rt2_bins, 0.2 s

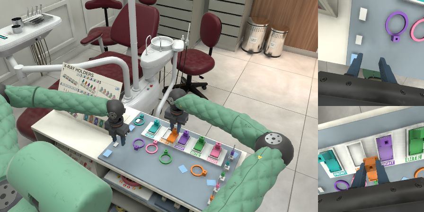R 810 53 94, -1 0 -100, 1 -100 0, 24. L 606 262 91, 1 0 -100, -1 -100 0, 41. Base. Camera -75 -323 1055, 68 36 -64, 48 -88 1

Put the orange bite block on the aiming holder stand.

0 148 150 123 128 128 128 217 105 153 125 128 128 128 161 128 128 128
